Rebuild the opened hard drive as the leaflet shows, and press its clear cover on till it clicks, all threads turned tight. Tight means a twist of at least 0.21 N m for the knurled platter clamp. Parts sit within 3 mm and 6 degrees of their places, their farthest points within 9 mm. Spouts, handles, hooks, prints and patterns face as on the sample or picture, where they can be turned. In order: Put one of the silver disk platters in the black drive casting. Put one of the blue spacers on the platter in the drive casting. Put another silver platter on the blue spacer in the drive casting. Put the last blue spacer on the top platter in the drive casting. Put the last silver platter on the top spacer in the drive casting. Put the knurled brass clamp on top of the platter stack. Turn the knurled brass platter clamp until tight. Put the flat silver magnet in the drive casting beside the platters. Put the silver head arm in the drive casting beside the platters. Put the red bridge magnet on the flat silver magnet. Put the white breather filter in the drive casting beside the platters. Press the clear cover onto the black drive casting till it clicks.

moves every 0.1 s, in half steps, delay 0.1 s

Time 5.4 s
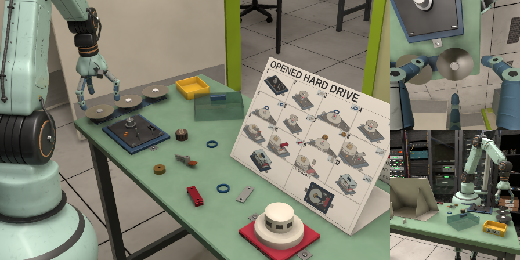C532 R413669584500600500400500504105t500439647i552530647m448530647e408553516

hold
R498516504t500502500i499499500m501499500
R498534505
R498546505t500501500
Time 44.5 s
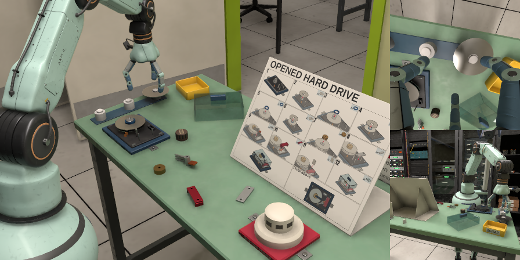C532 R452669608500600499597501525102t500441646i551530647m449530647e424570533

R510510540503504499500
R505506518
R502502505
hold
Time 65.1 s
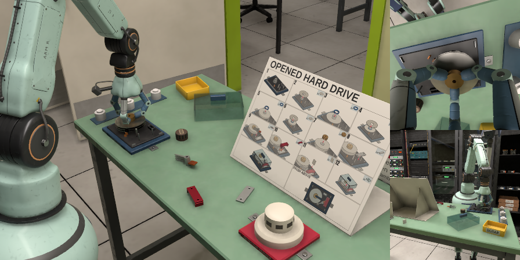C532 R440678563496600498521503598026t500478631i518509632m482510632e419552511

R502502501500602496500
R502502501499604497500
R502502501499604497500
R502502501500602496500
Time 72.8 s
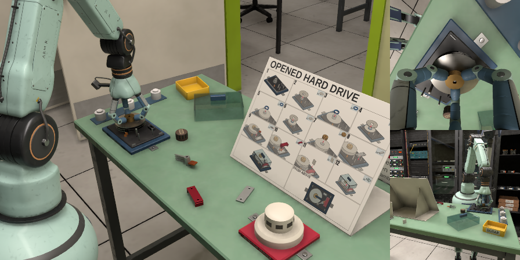C532 R440678563501600500575500566026t500479631i518510632m481511632e418551510

R501502498500612500500
R501502498501610498500
R501502498501610498500
R501500498500612500500
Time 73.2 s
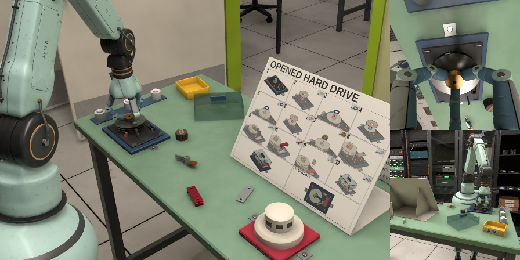C532 R440678563501600500599499489026t500479631i518510632m481511632e418551510

R499500497500612500500
R499502497501612498500
R499502497501612498500
R498502499498612499500i476486478m524484478
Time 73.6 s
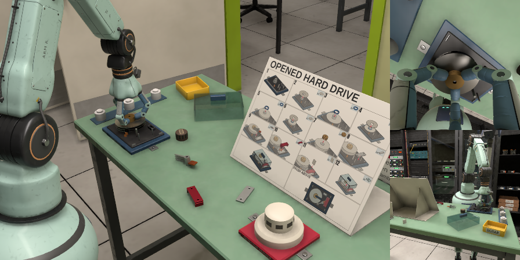C532 R440678563501600500558500419027t500478631i518510632m481511632e418551510

R498502499498610499500
R498500499500604500500
R498500499500566500500
hold
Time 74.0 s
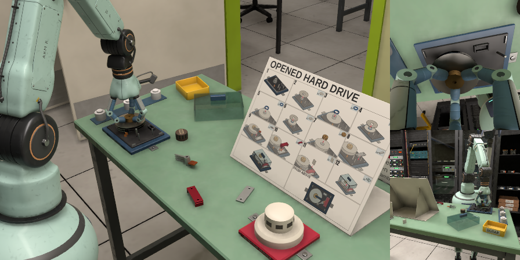C532 R440678562500600500486500401026t500478632i517510632m481511632e418551509

hold
hold
Rt500509495i487491490m514491490
R498500499500494500500t500501500i499500500m501500500
R497500501500488500500t500498500i502501500m498501500
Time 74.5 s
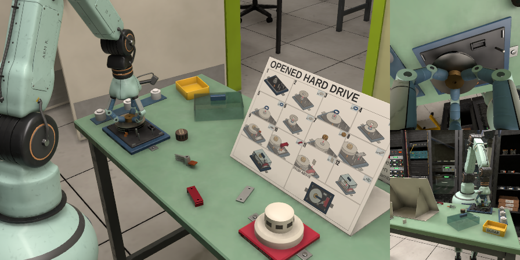C532 R440678562500600500481500402027t500478632i518510632m481511632e418551509

R499502502498476499500t500496500i504503500m496502500
R500502500498442499500t500494501i506504500m495503500
R500500500500408500500i506503500m496502500
R500500500499394502500i503502500m498501500
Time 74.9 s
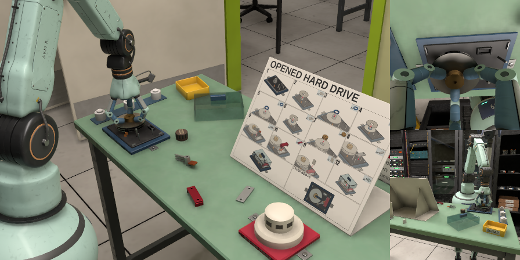C532 R440679562501600500514500401036t500473632i522513633m477513633e418551510

R500500500500390500500i501500500
R500500500500388500500
R500500500500388500500t500501500
R500500500500390500500
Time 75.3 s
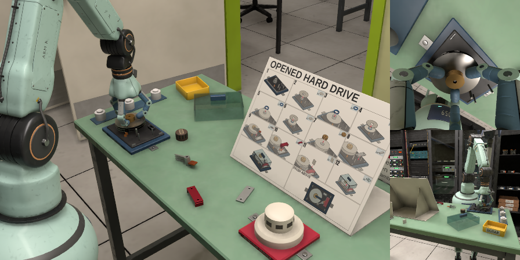C532 R440679562501600500582499442040t500472633i524514633m476514633e418551510

R500500500500388500500
R500500500499388502500
R500500500499390502500
R500500500500390500500
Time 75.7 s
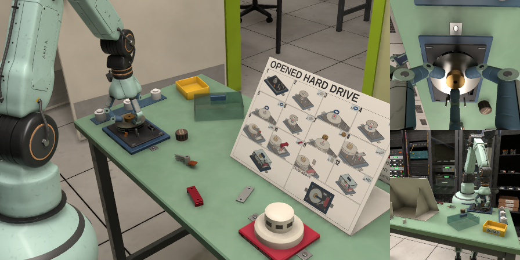C532 R440679562500600500598500522039t500473633i524514633m476514633e418551510

R500500500500388500500
R500500500500388500500
R500500500500388500500
R500500500500388500500
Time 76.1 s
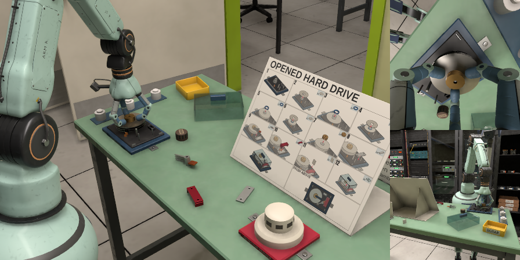C532 R440679562500600500550500587039t500473633i524514633m476514633e418551510

R500500500500390500500
R500500500500390500500
R500500500500388500500
R500500500500388500500
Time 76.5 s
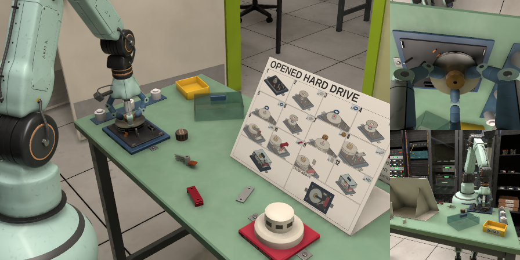C532 R440679562500600500470500595039t500473633i524514633m476514633e418551510

R500500500498388499500
R500500500498388499500
R500500500500388500500
R500500500500388500500
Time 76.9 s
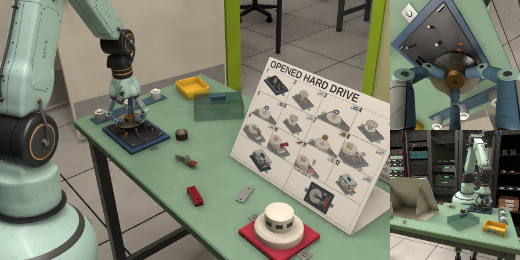C532 R440679562501600499409501542039t500473633i524514633m476514633e418551510

R500500500500388500500
R500500500500388500500
R500500500500388500500
R500500500500390500500
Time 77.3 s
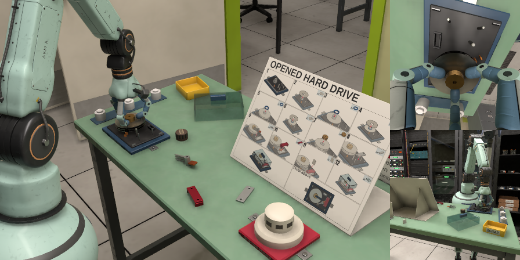C532 R440679562501600500408501461039t500473633i524514633m476514633e418551510

R500500500500398500500
R500500500500434500500
hold
R500500500500496500500
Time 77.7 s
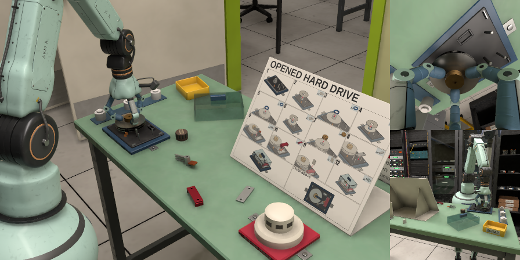C532 R440679562501600500446500416039t500473633i524514633m476514633e418551510

hold
hold
R500500500500502500500t500505500i495497500m504497500
R500500500500506500500
R500500500500512500500m504498500
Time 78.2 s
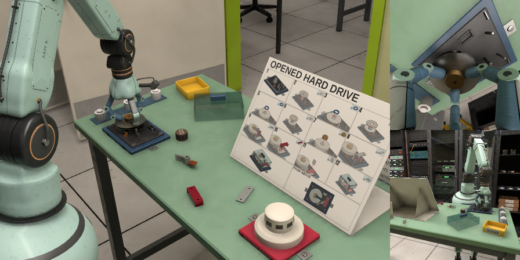C532 R440679562501600500446500416038t500474633i524513633m477513633e418551510

R500500500500522500500t500498500i495497500m505498500
R500500500500556500500i495497500m505498500
R500500500500590500500t500499499i499500499m501500499
R500500500500606500500t500508496i490495493m510494493
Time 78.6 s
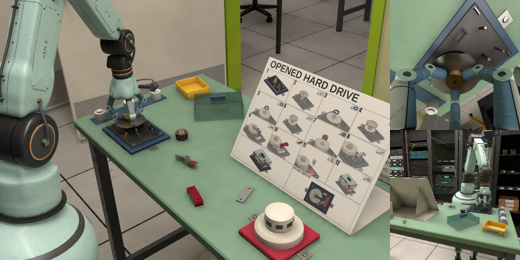C532 R440679562501600500428500430030t500475633i519510633m481511633e418551510

R501502503500612500500t500516491i480490484m519489484
R502500501500612500500t500519488i475487478m525485478
R500500500500612500500
R500500500500612500500t500517489
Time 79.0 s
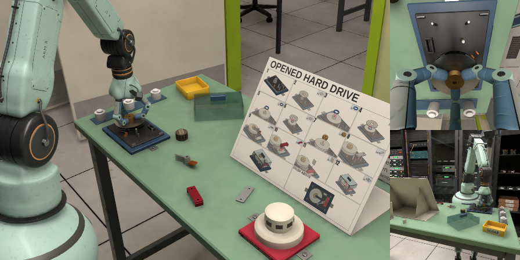C532 R440679562500600500400500504027t500478631i518510632m481512632e418551510

R502500501500610500500
R502500501500610500500
R502500501500612500500
R502500501500610500500
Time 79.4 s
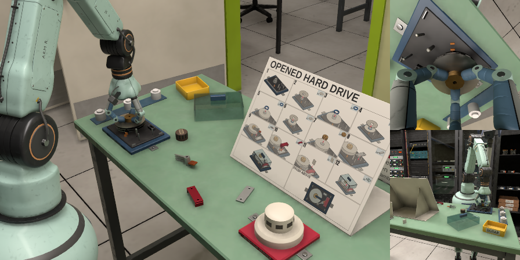C532 R440679562501600500436501577027t500479631i518510632m481512632e418551510

R502500501500610500500
R502500501500612500500
R502500501502612501500
R503500499502612501500
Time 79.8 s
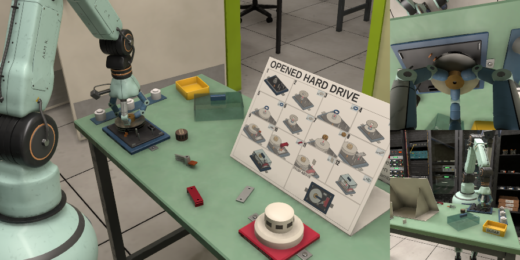C532 R440679563501600499512500599027t500479631i518510632m481512632e418551510

R503500499502614501500
R503500499500612500500
R501500498500612500500
R501500498502610501500
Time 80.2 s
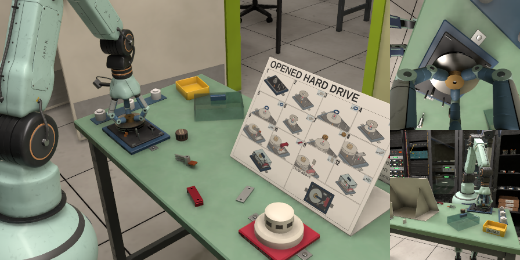C532 R440679563501600499582500557027t500479631i518510632m481512632e418551510

R501500498502610501500
R501500498500612500500
R501500498500612500500m526485477
R499500497501612498500
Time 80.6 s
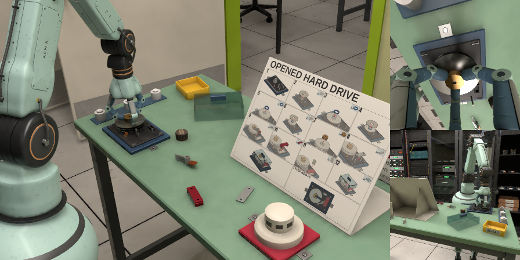C532 R440679563500600499598500478027t500479631i518510632m481511632e418551510

R499500497501610498500
R499500497500610500500
R499500497500610500500
R498502499500610500500
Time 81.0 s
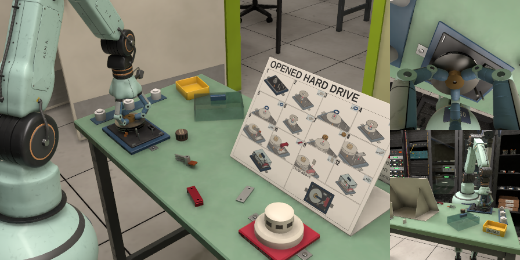C532 R440679563500600500550500413027t500479631i518510632m482512632e418551510

R498502499501604498500
R498500499498566499500
hold
hold
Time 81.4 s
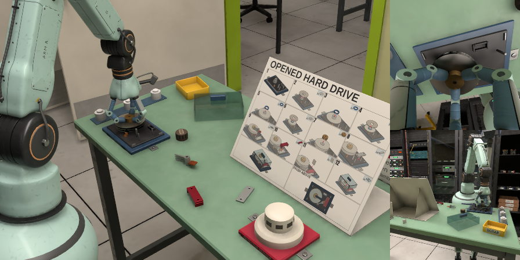C532 R440679563500600500483500401027t500479631i518510632m482512632e418551510

R498500499501500498500
hold
hold
R498500499500496500500t500513492i480490485m521488484
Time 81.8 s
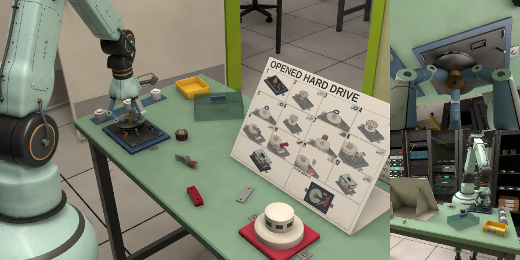C532 R440679563501600500481500402027t500479631i518510632m482512632e418551510

R498500499500494500500t500505498i492496496m508496496
R498500499498488499500t500499500i501500500m499500500
R498502499498476499500t500497500i503502500m497502500
R498502499500444500500t500494500i504503500m495503500
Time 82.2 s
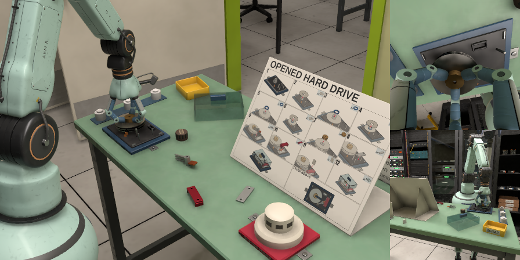C532 R440679563501600500485500401027t500478631i518510633m481511633e418551510

R500500500500412500500t500494501i506504500m495503500
R500500500500396500500m495503500
R499502502500392500500t500499501m497501500
R500500500500392500500i501501500m499500500
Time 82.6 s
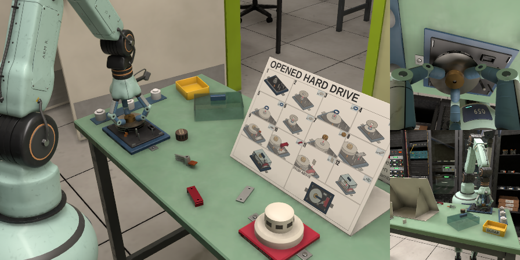C532 R440679562501600500541500409039t500472632i524513632m476514632e418551510

R502500501500392500500t500497501i498499500m501499500
R500500500500392500500t500504498i492495497m509495497
R500500500498394499500t500501500i499500500m501500500
R500500500498394499500i502501501
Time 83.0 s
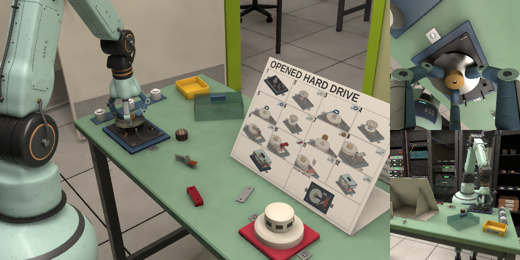C532 R440679563501600500594500467038t500471632i522513632m477513632e418551510

R500502500499392502500m496502502
R500500500499392502500
R500500500500392500500
R500502500500394500500
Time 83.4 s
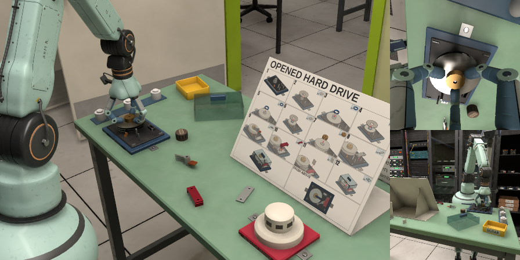C532 R440679562500600499590500544038t500473633i523514632m477514632e418551510

R500502500500392500500
R500502500500392500500
R500502500500392500500
R500502500498394499500
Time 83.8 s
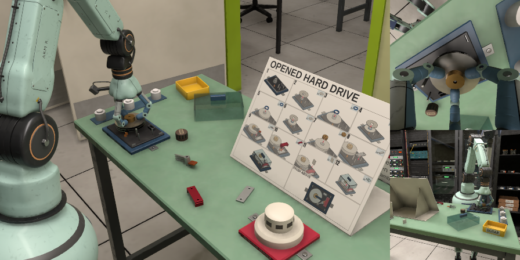C532 R440679563501600500531500595039t500473633i524514632m476513633e418551510

R500500500498392499500
R500500500499392502500
R500502500499394502500
R500502500500392500500
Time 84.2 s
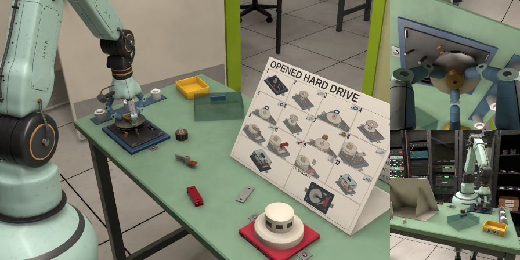C532 R440679563500600500453500589039t500473633i524514633m476513633e418551510

R500502500500392500500
R500502500500392500500
R500502500500394500500
R500500500500392500500m500501500
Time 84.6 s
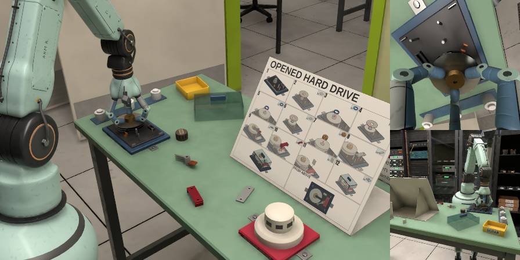C532 R440679563500600500404500528039t500473633i524514632m476513632e418551510

R500502500500400500500
R500502500500438500500
R500500500500478500500
hold
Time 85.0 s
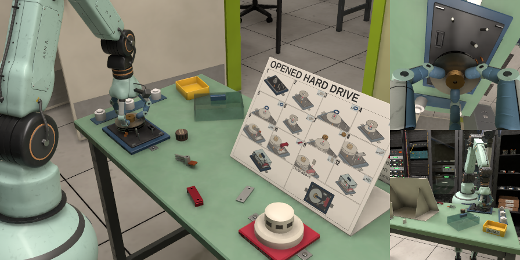C532 R440679563500600500407500463039t500472632i524514632m476514632e418551510

hold
R500502500501502498500t500505500i496497500m504497500
R500502500501506498500
R500500500500512500500
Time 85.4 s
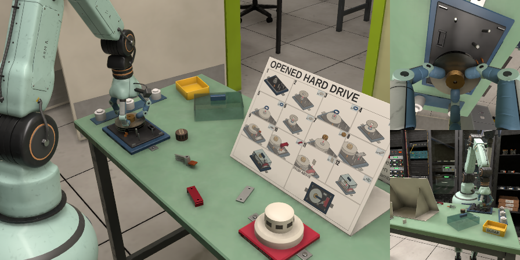C532 R440679563501600500408500462038t500473633i523514632m477514632e418551510

R500500500500522500500t500503500i496498500m504498500
R500502500500550500500t500503500i496498500m499500500
R500502500500582500500t500498500i499500500m500499500
R500502500500596500500t500505496i490495494m510493494
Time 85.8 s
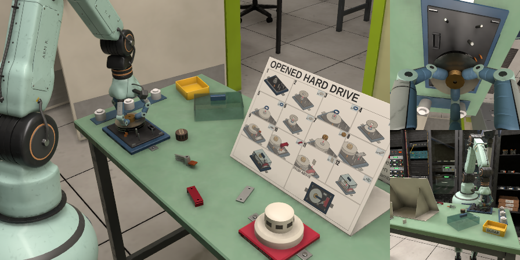C532 R440679563501600500402501481029t500478633i520510633m480512633e418551510

R500502500500600500500t500513491i481490486m520488485
R500500500500600500500t500519487i475487478m525485478
R500500500500600500500t500518489i476487480m524486480
R500500500500600500500
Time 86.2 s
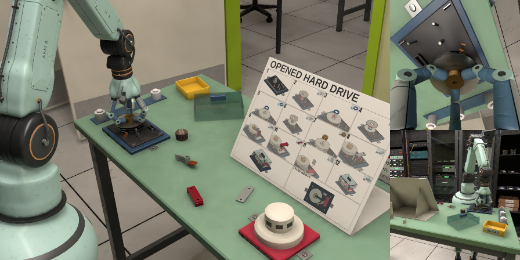C532 R440679563501600500414501551027t500478631i519510632m482511632e418551510

R500500500502600501500
R500500500502600501500i475488479
R500500500500600500500t500516490i476489481m521486482
R500500500501600498500t500512493i480492486m516488487
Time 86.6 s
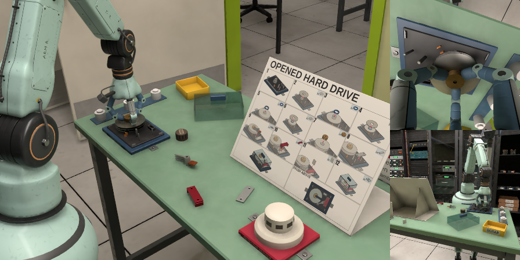C532 R440679563500600500472500596027t500479632i520509632m483512632e418551510

R498500499501600498500
R498500499501600498500
R500502500500600500500t500513491i477493484m517486485
R498502499500600500500t500515490i475492482m518484483
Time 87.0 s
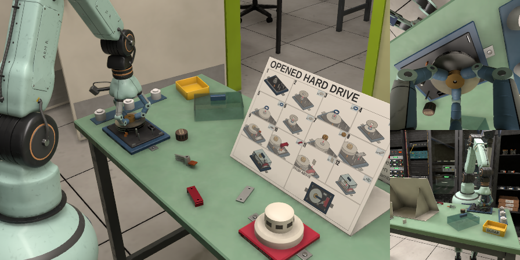C532 R440679563501600499544500590026t500479632i520507632m484513632e418551510

R500500500500594500500t500517488i472492479m520482480
R500500500500558500500t500517489
R500502500500524500500m519480480
Ri471494479
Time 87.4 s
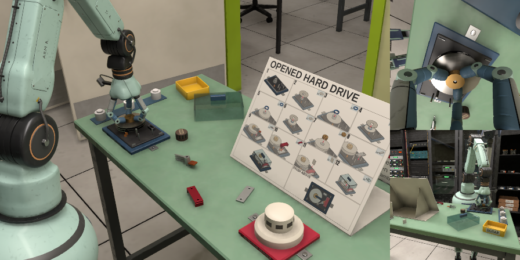C532 R440679562500600500587500549027t500479631i521506632m485515631e418551510

hold
Rt500513492i477493484m517485485
Rt500505497i491498496m506494496
Rt500499500i501500500m499500500
Rt500497500i503502500m497501500
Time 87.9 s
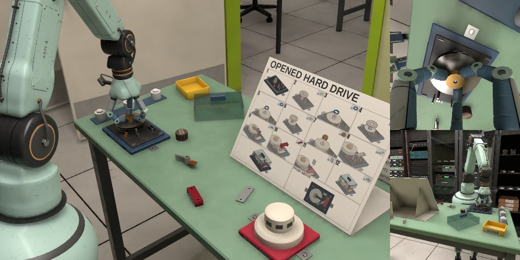C532 R440679562500600500588500547027t500479631i521505632m485515632e418551510

Rt500494500i505503500m495503500
R500500500t500494501i504506501m493501501
Rt500496501i503506501m493499501
Rt500499501i502506501
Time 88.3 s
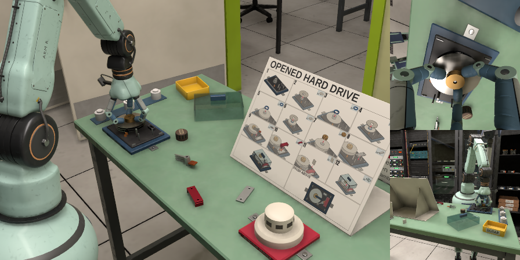C532 R440679562500600500589500546036t500473632i525508632m481517632e418551510

Ri501506501m497498501
Rt500502498i494501498m503495498
Rt500506497i488495495m509493495
Rt500500501i499500500m499500500
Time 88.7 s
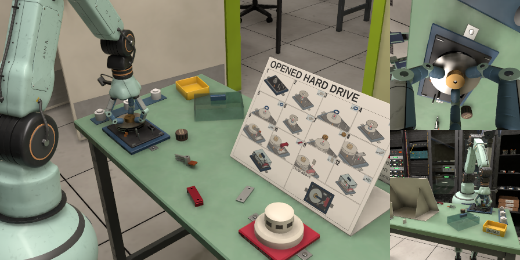C532 R440679562500600500589500546039t500473632i525514632m477514632e418551510

Rt500498502i503501502
Ri505503503m494504503
Rm497502502
Ri501501501m499501501
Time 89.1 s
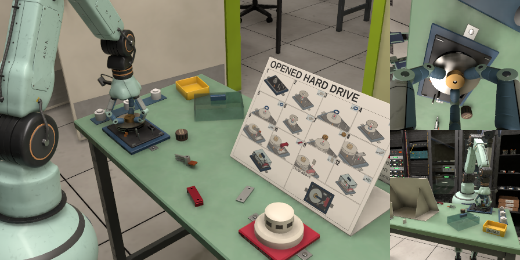C532 R440679562500600500589500546037t500473632i523513632m477513632e418551510

R500496500
R500490500
R500484500
R503482499500498500500
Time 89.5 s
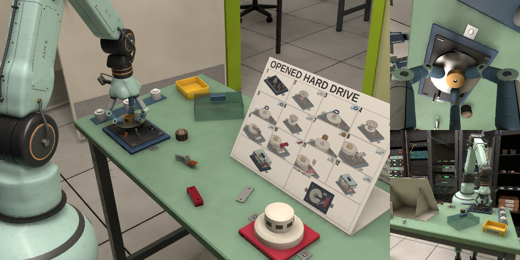C532 R440678562500600500589500546040t500472633i524514633m476514633e418551509

R512478488500486500500
R526476472500472500500
R548486447500456500500
R566498429499442497500
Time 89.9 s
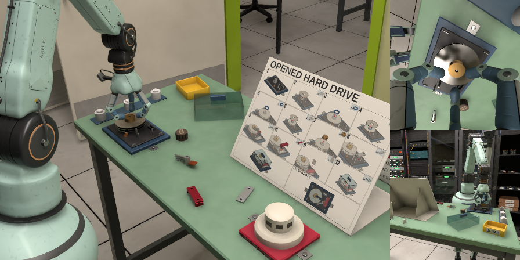C532 R443673560500600500583500555040t500472633i524514633m476514633e417548505

R575504422499438497500
R576506420498436499500
R574506420498436499500
R577506419497436497500
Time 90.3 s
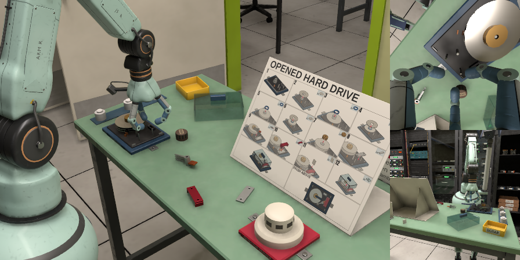C532 R458674543501600500551500586040t500472633i524514633m476514633e420547499

R577508419497436497500
R577508419496436498500
R577506419496436498500
R577506419496436498500
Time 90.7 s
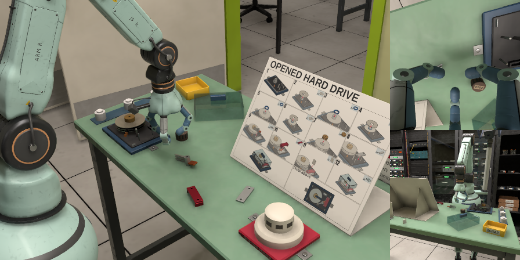C532 R474675526502600500506500600040t500472633i524514633m476514633e425547495

R575508418496436498500
R575508418496436498500
R577508419496436498500
R579508419496436498500
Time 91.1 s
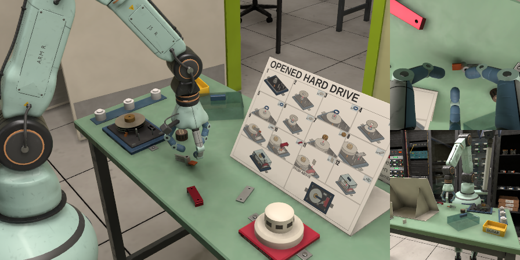C532 R490676508502600499460502591040t500472633i524514633m476514633e433549492

R577508419496436498500
R576508420496438498500
R573508421496454498500
R569510426498472499500
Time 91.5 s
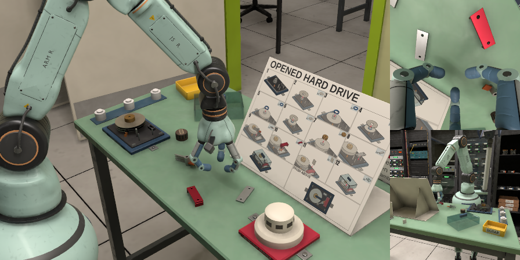C532 R506678491503600499422503563040t500472633i524514633m476514633e444553487

R551512446498488499500
R529516469
R512510488
hold
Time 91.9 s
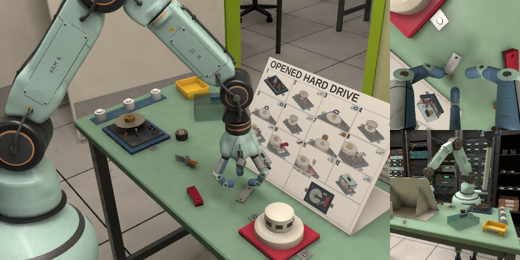C532 R517680479503600498415503553040t500472633i524514633m476514633e453558483

hold
hold
R500516500t500501500i499499500m501499500
R500530500500498500500
